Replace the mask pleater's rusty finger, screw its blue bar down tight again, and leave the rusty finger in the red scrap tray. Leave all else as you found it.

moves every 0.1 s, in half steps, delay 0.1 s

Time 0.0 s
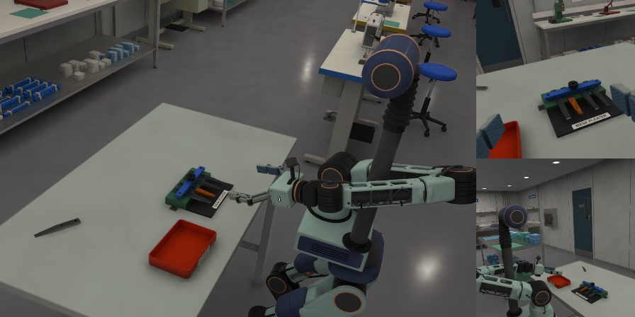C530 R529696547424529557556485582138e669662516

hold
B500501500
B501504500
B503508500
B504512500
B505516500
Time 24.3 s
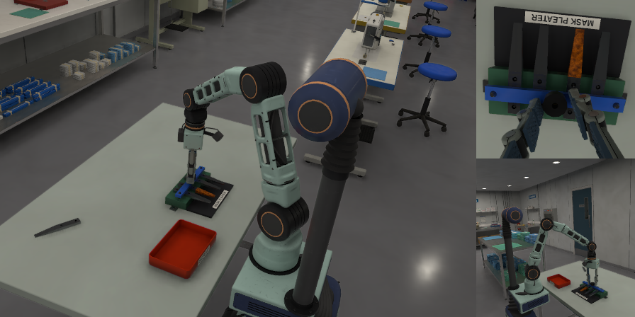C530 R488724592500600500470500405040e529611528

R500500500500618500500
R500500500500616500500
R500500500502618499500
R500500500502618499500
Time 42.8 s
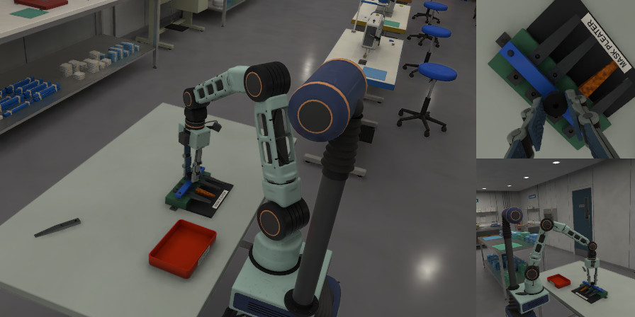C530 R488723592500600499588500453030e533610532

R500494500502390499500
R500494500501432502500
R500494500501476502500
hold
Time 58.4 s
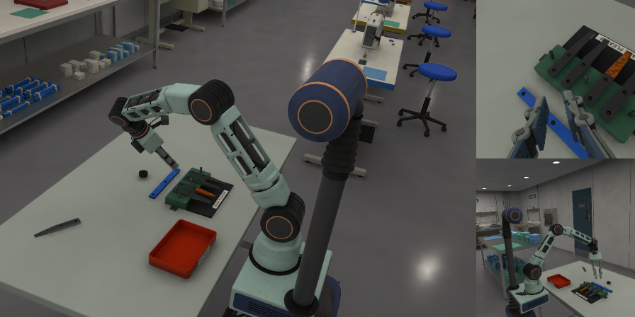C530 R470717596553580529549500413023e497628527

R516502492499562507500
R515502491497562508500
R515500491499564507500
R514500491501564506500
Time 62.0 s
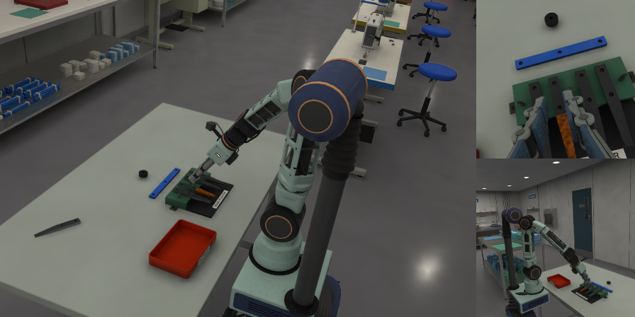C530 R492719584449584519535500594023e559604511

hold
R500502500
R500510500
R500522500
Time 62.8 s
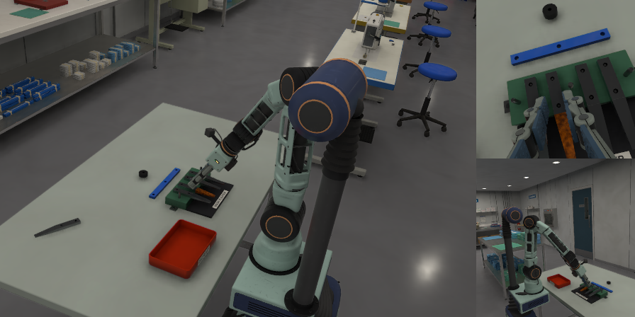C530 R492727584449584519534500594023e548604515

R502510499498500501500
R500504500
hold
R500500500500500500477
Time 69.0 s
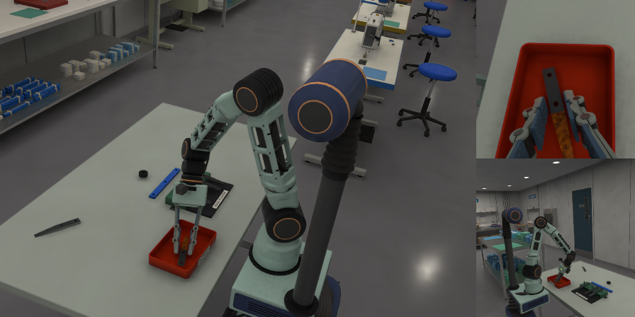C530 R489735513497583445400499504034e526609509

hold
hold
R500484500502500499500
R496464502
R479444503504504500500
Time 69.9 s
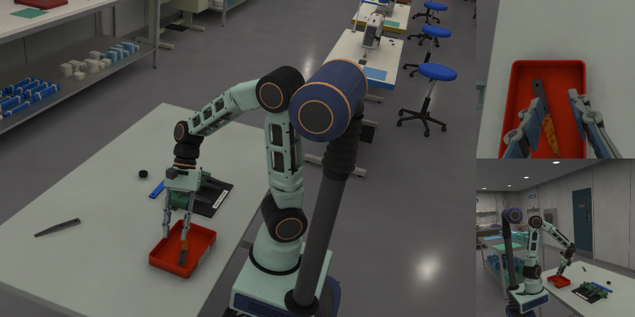C530 R474722516493589455402501517037e536606508

R390500520519530498500
R393502521519530498500
R391504522518530496500
R390506520517528494500e422532461
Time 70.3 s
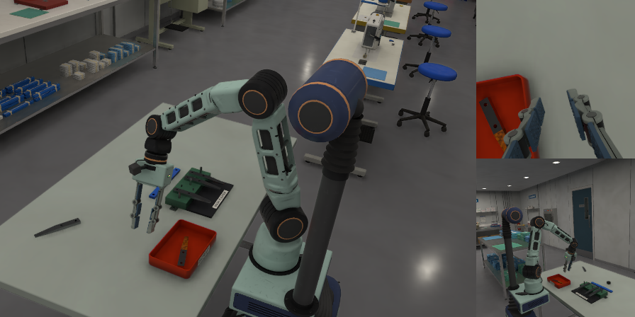C530 R454722520488594468407501536037e522610502

R392506519519528493500
R394508518518530492500
R395508520516530492500
R396510522516528492500
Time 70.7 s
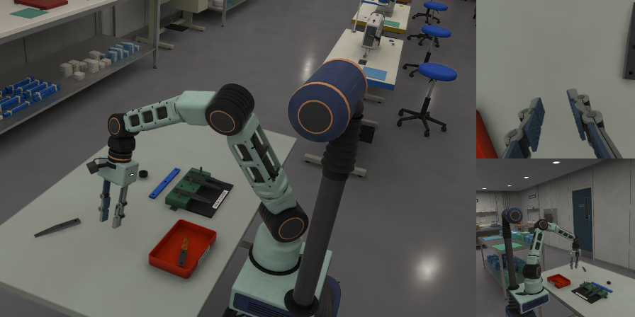C530 R430723525490598483417501556037e503621494

R396510522515528491500
R396510522515530489500
R404510521513528490500
R425508515510520493500
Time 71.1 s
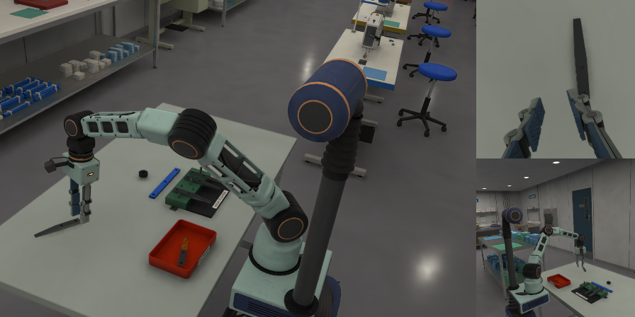C530 R407724529497600496431501572037e483640493

R452508511505514497500
R477502506502508499500
hold
R500500500
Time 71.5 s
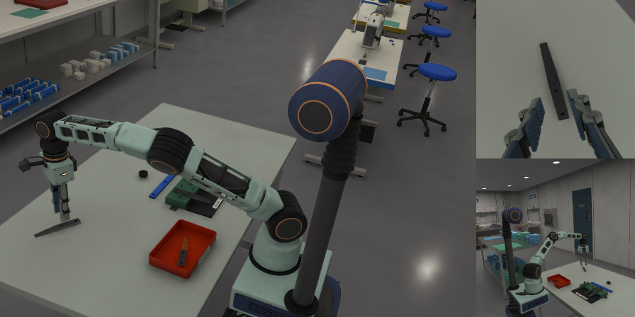C530 R398725531501600500438501578037e478648496

hold
R500502500
R500512500
R500522500
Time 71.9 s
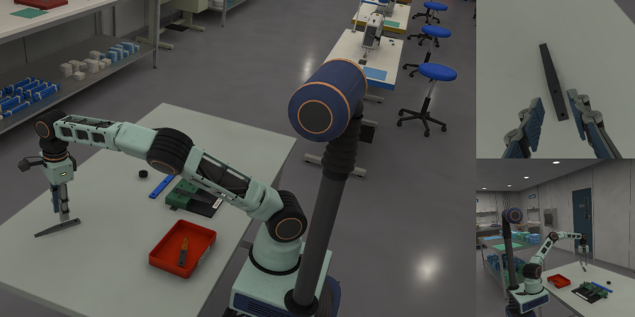C530 R398726531500600500438501578037e478648496

R500538500
R500546500
R497538499
R499526498
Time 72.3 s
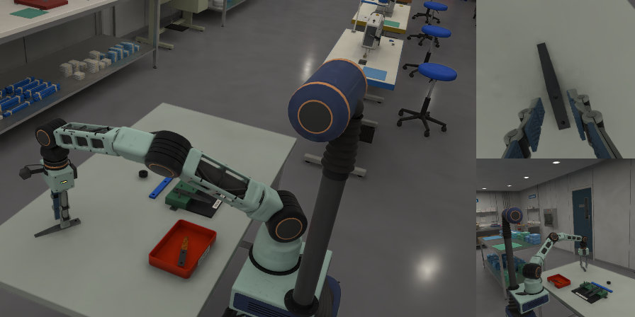C530 R397735531500600499438501578037e476650496

R500512500
hold
hold
R500500500
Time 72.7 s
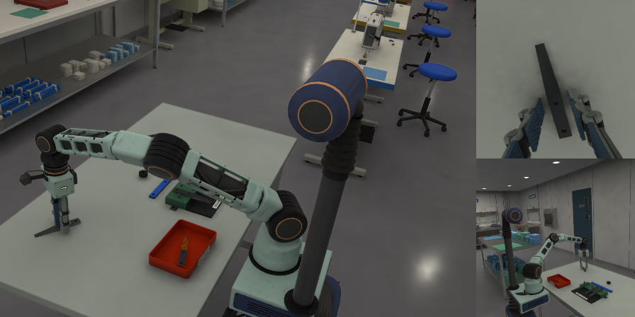C530 R397736531500600500438501578037e476651495

R500500500500500500464
hold
hold
hold
hold
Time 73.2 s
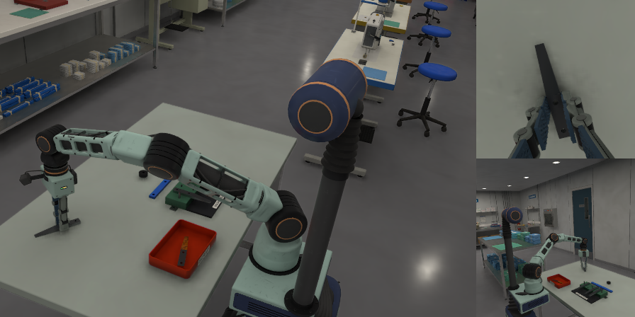C530 R397736531500600500438501578019e476651495

hold
hold
hold
R500484500
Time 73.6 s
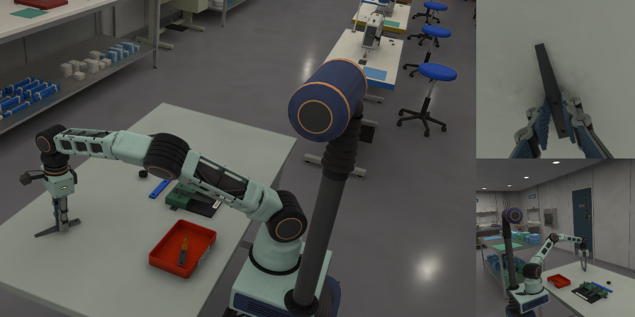C530 R397736531500600499438501578018e476651495

R501464502
R503434503501498502500e511480499
R512418508500494500500
R538424520500476500500
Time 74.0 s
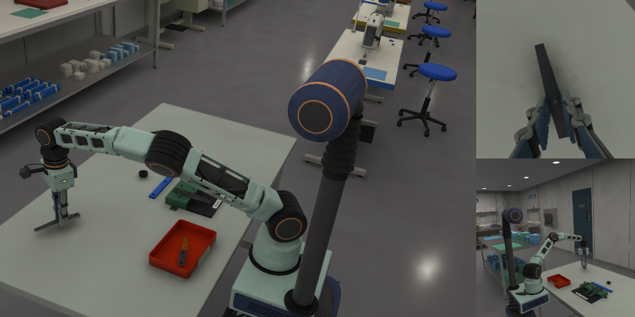C530 R399724531500600500436500577018e479646496

R563448537500458500500
R581470546499448498500
R585488549501444497500
R588498552501442497500
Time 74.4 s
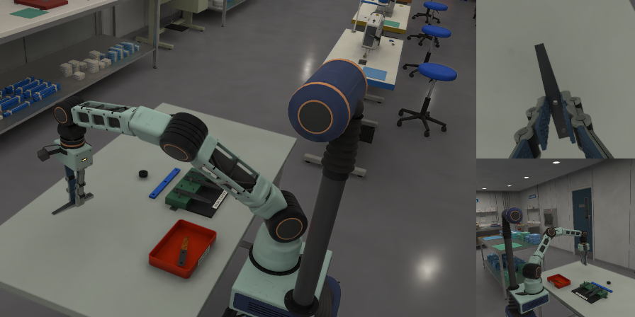C530 R415717541500600500412500548018e490632497

R588498552499442498500
R586498553499442498500
R588498552501442497500
R590496551501442497500
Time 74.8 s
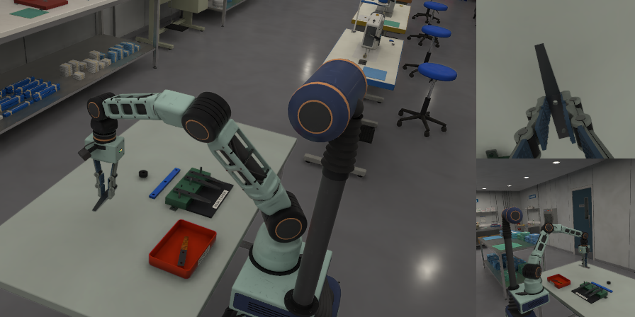C530 R432717551500600500401500511018e502621503

R585496551499444498500
R586498553499442498500e549470524
R587498550500442500500e548474522
R587498550500442500500
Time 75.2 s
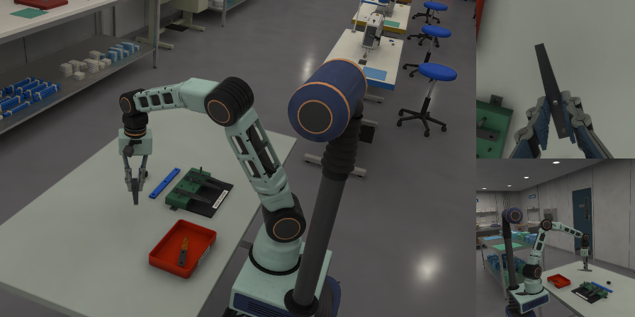C530 R451717562500600500405500468018e514614509

R589498554501442497500
R585498551501442497500
R587498550499442498500
R587500550499444498500
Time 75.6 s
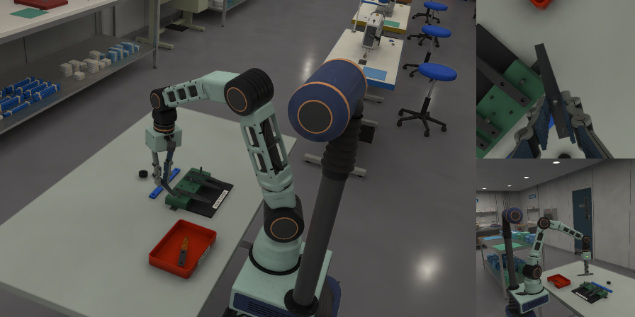C530 R473717575499600500432500427018e524609514

R585504551501444497500
R573520543501450497500
R557534533500462500500
R533540518499478498500
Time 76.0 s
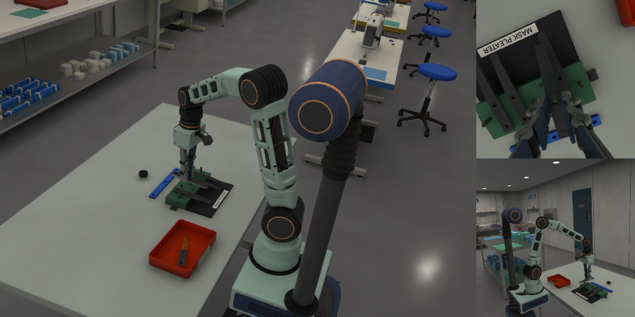C530 R488720583500600500460500408018e529609519

R511532506
R498518501
hold
hold
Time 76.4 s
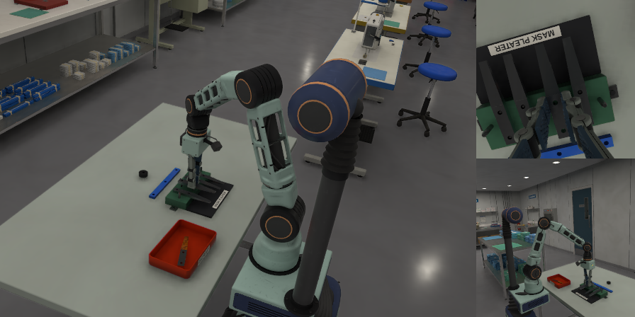C530 R490726585501600500466500406018e526610520

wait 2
R502500499
R502504499
R500506500
R500510500
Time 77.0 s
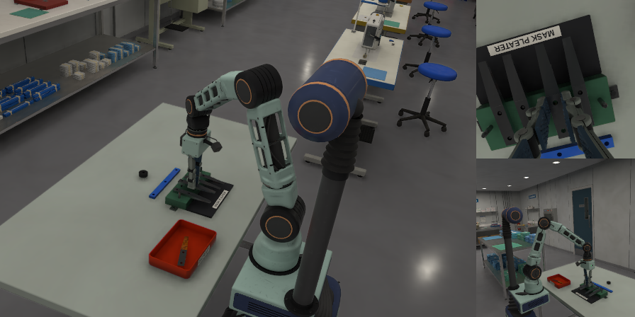C530 R490727585500600500466500406018e526610520

R500510500
R500510500
R500510500
R500510500
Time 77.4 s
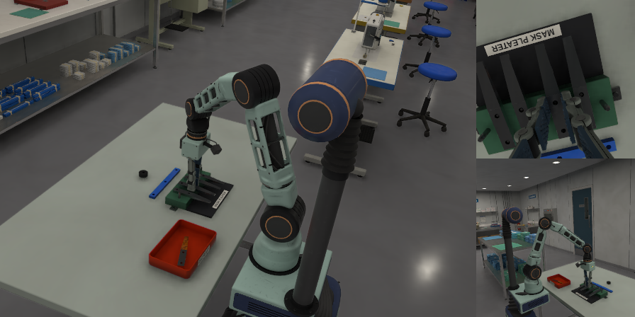C530 R490729585500600500466500406018e524610521

R500506500
hold
R500500500500500500500
hold
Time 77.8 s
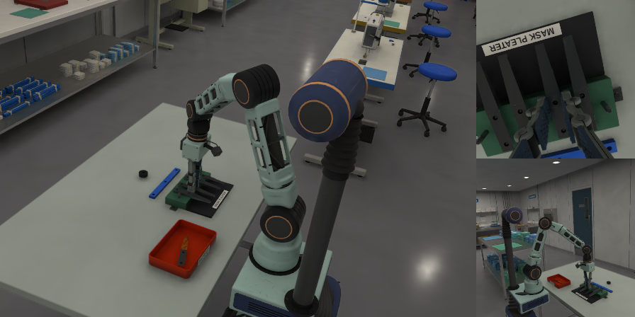C530 R490730585499600500466500406018e525610521

R500500500499500498500
hold
hold
hold
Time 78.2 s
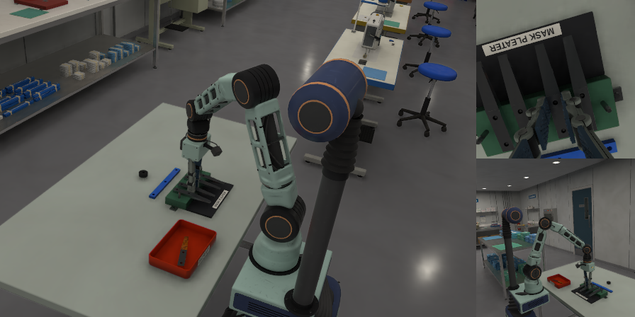C530 R490730585499600500466500406018e525610521

R500500500500500500510
R500500500499500498505
hold
hold
hold
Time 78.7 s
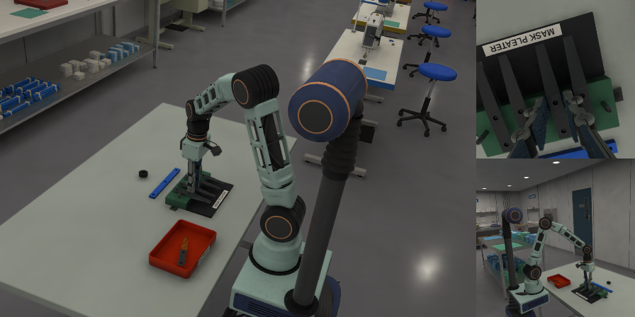C530 R490730585500600500466500406024e524610521

hold
R500482500
R498462501500498500500
R493450503499486494500
R485452507496472486515
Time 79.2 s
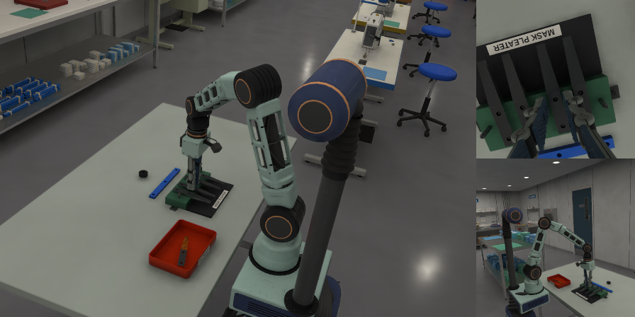C530 R490723585502600500470500405023e527609520

R479470512496464482500
R477488513497458479500
R475498514499454478500
R475502514501454478500
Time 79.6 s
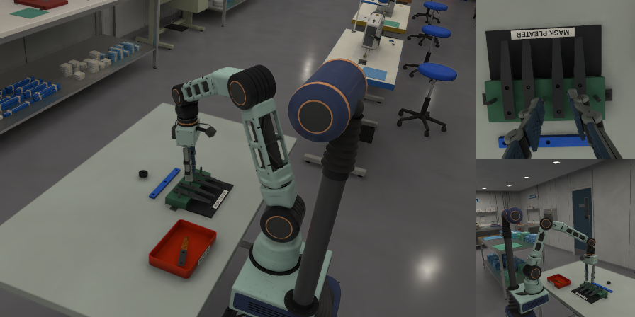C530 R486718588515599500496500400038e519613522

R475502514501456479500
R475502514504456480500
R475502514507456481500
R474502514509456481500
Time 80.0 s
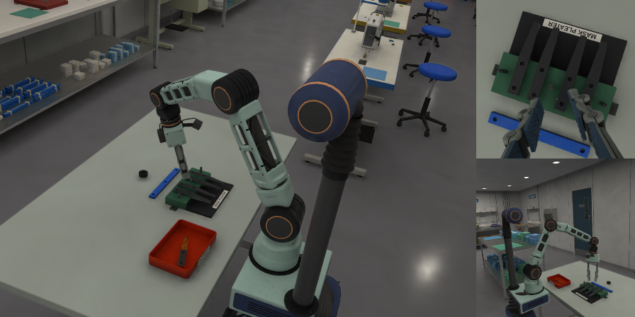C530 R480719591529595509531500405038e511617522

R474502514509454481500
R474504514511454482500
R476504515513456485500
R475504514513456485500
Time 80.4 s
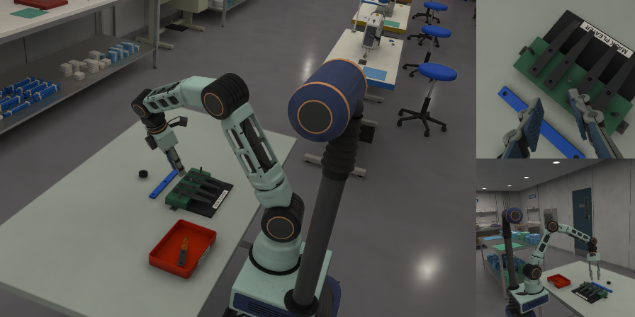C530 R474720594536588530565500424038e506619519

R473504513516454486500
R471506513518454487500e491500467
R474506514517456490500
R475506514517460490500
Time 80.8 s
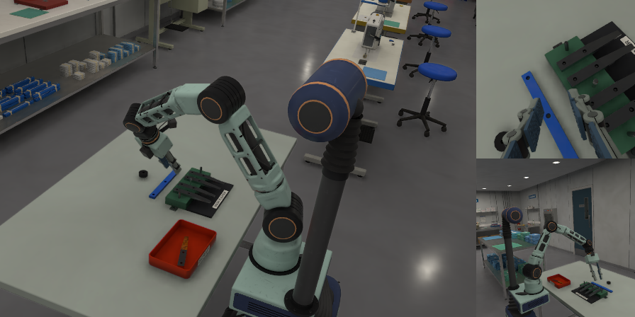C530 R468721598530580552587500450038e505619513

R481504511515468493500
R486502504510478498500
R495500503
R498500501500498500500
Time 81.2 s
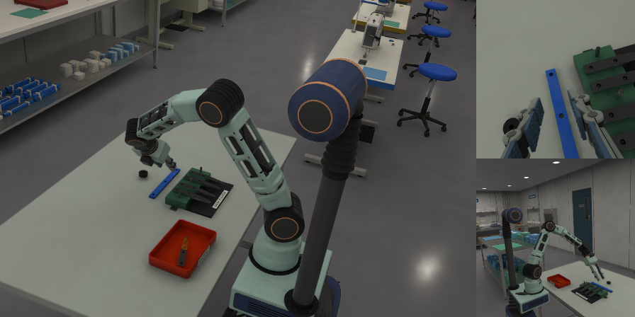C530 R465721599523574563594500466038e505619510

hold
hold
R500514500
R501532502
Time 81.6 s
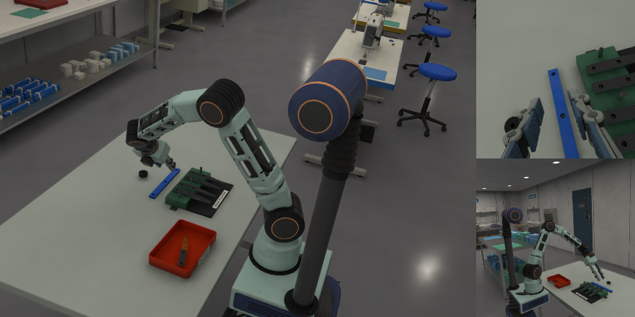C530 R465722599523574563594500466038e504619510

R501552502
R503564501
R500554500
R500534500
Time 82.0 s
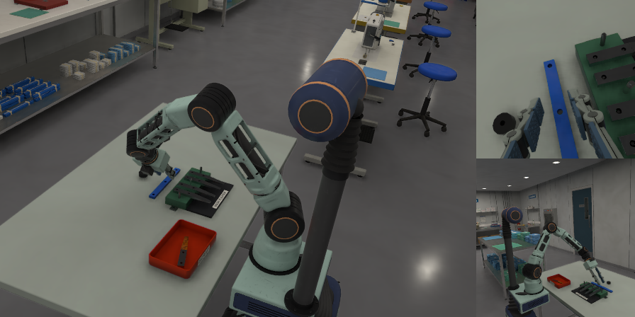C530 R465734600523574563594500466038e497624511

R500516500
hold
hold
R499500498500500500462
hold
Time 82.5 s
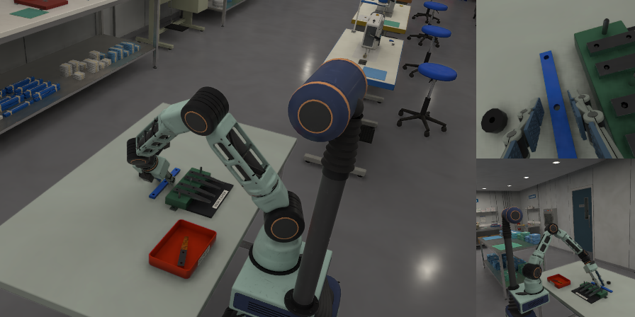C530 R465736600523574563594500466038e496625511

R500500500
hold
hold
hold
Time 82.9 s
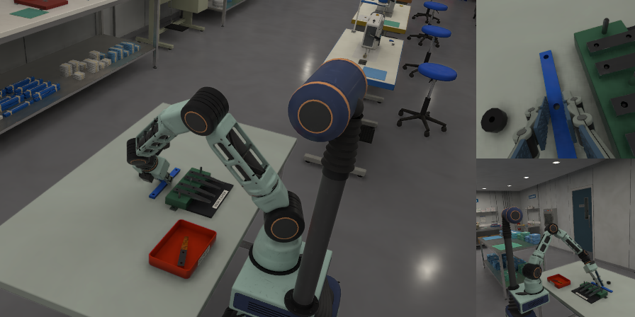C530 R465737599523574563594500466021e496625511

hold
hold
hold
hold
R500484500
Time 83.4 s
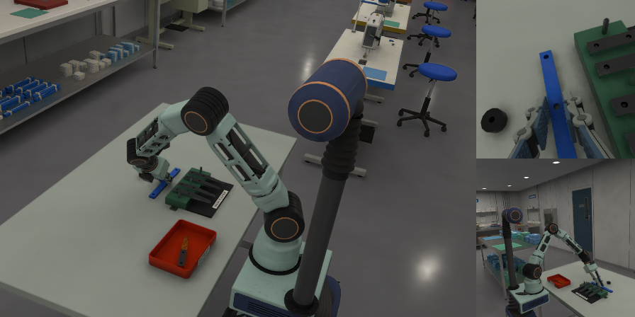C530 R465737600523574563594500466020e496625511

R500468500
R500444500
R504424498
R521418493
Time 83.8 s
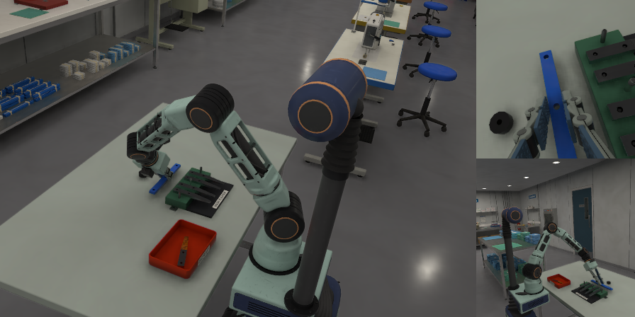C530 R465727599523574563594500466020e503620511

R540430486
R562460478
R580488472
R579506470
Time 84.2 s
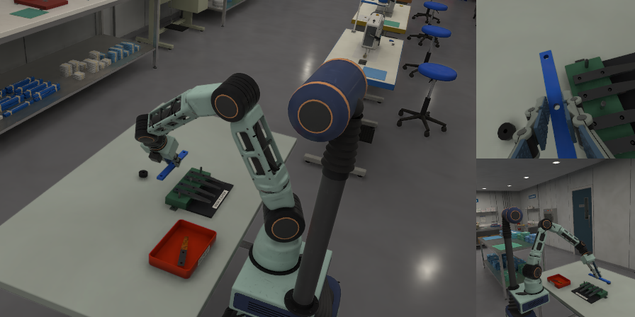C530 R479716595522574563594500466020e519611509

R566514476
R537522485
R513524494
R500516500
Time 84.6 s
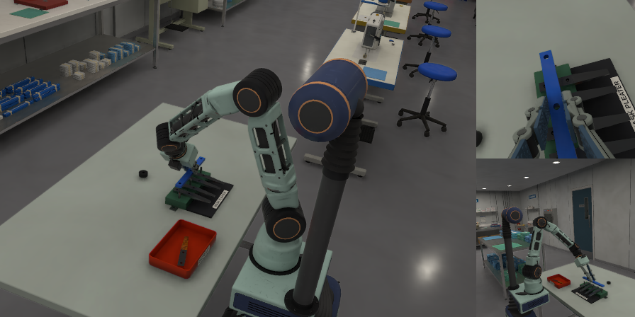C530 R488719591523574563594500466020e524609508

R500506500500500500500
R500500500
hold
hold
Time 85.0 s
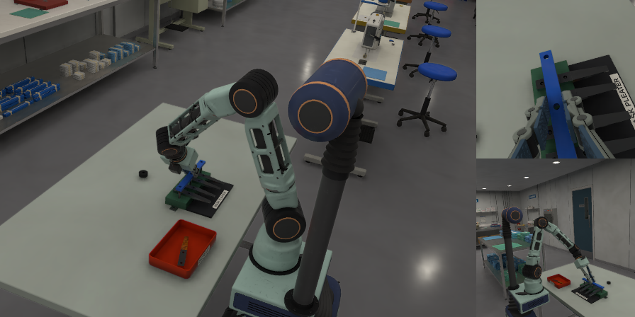C530 R488721591523574563594500466020e523609508

hold
R500502500
R499506498
R499510498
R500510500
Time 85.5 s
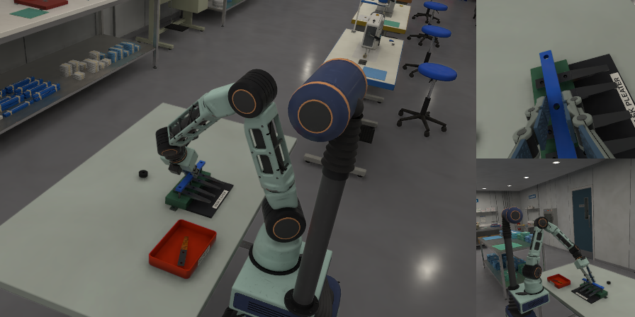C530 R488722591523574563594500466020e522610508

R502510499
R502510499
R500512500e486506493
R500512500
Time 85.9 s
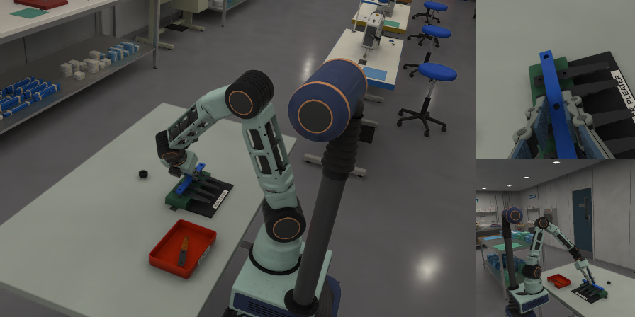C530 R488724591523574563594500466020e520611507

R499510498
R500510500
R500512500
R500512500
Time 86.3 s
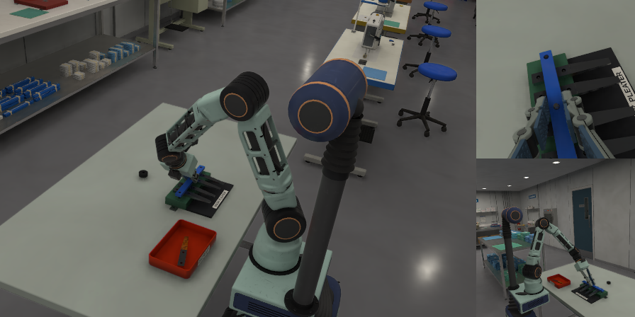C530 R488727591523574563594500466020e517612507

R500508500
R500500500
hold
hold
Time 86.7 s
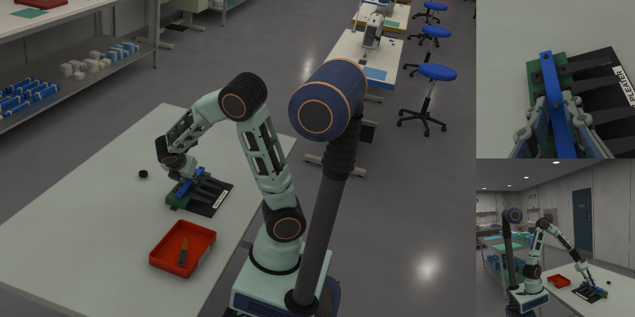C530 R488727591523574563594500466020e517612507

hold
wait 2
R500500500500500500516
hold
hold
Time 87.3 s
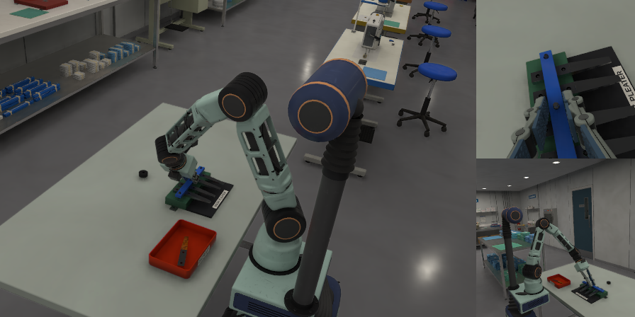C530 R488727591523574563594500466037e517612507

hold
hold
hold
R500484500
R496468502498502501500
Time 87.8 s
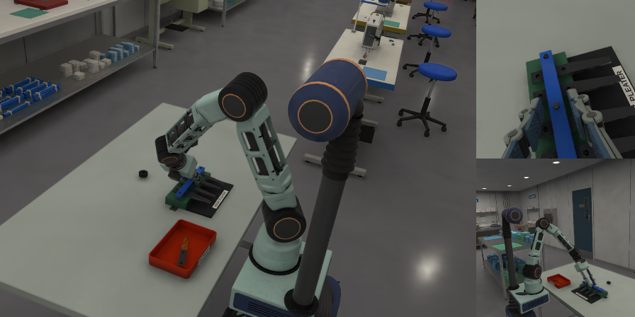C530 R488726591523574563594500466037e519611507

R480460509491502504500
R460460519481504507510
R445474523473506508500
R435492526470506512500
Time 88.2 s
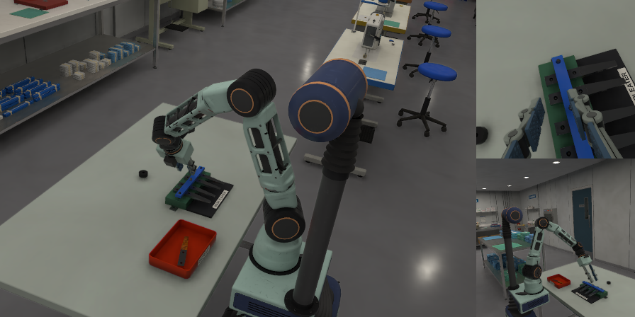C530 R478718595520585549593500462047e521611512

R431502528469506514500
R432502529467506515500
R434502529469506514500
R433504527469506514500
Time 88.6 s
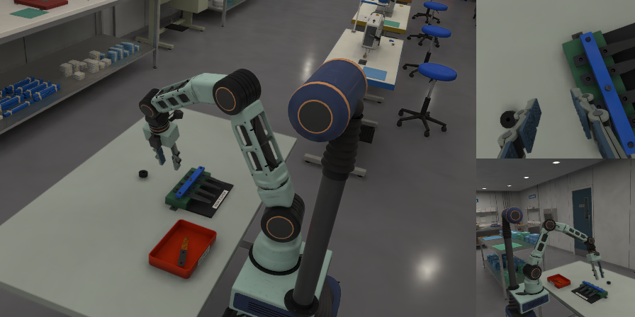C530 R463718601513596527591500458047e512616523

R430504526469506514500
R433506527470506516500
R437516527473506517500
R445528523475506514500
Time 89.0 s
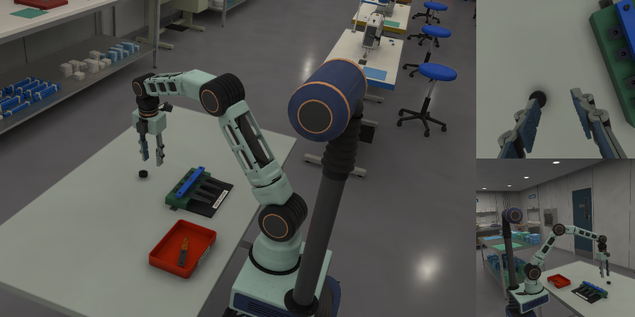C530 R448720607503600504589500454047e504627539

R468536513486502509500
R490534502495500504500
R500520500
hold
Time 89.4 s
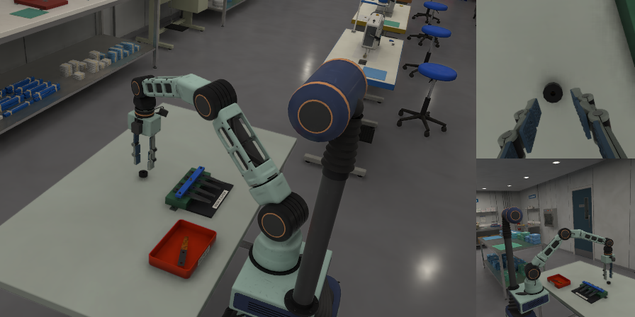C530 R445726608500600500588500453047e501633545

hold
hold
R498508501500504500500
R496518502500508500500
